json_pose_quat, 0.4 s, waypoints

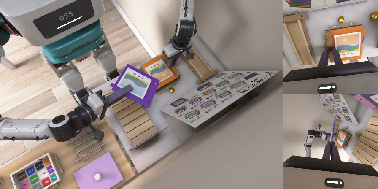R 458 51 246, -10 93 -36, 4 -36 -93, 5. L 399 349 61, 0 0 -100, -6 -100 0, 19. Base. Camera 664 -62 859, -25 22 -94, 57 82 4
{"right": {"position": [0.458, 0.051, 0.246], "rotation": [0.565, -0.823, -0.045, 0.031], "gripper": 0.005}, "left": {"position": [0.399, 0.349, 0.061], "rotation": [0.000, -1.000, 0.028, 0.001], "gripper": 0.019}, "base": [0.000, 0.000, 0.000]}

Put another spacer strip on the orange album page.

{"right": {"position": [0.459, 0.051, 0.246], "rotation": [0.564, -0.823, -0.050, 0.032], "gripper": 0.000}, "left": {"position": [0.399, 0.349, 0.058], "rotation": [0.000, -1.000, 0.024, 0.000], "gripper": 0.034}}
